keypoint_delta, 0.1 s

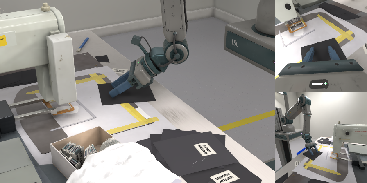R -80 597 1209, -81 58 5, 6 0 100, 50. Camera 615, -1 45 89, 100 2 0

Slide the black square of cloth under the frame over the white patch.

R499505500501502499501502499
